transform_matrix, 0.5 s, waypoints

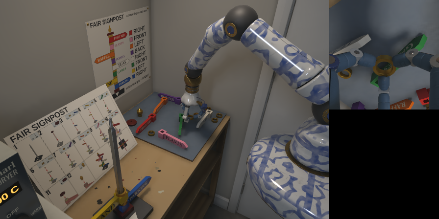R 544 -175 72, 0 0 -100, 84 54 0, 26, tips 0 -21 132, 19 11 132, -18 10 132. Base. Camera 167 671 715, 44 -72 -54, -85 -52 1
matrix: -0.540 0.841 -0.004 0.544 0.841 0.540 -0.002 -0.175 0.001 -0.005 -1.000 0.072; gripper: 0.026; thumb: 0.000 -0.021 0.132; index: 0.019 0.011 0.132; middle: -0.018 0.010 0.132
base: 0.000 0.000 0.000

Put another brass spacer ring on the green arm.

matrix: -0.402 0.916 -0.001 0.609 0.916 0.402 -0.001 -0.223 0.000 -0.001 -1.000 0.075; gripper: 0.012; thumb: 0.000 -0.016 0.130; index: 0.011 0.006 0.127; middle: -0.011 0.007 0.128
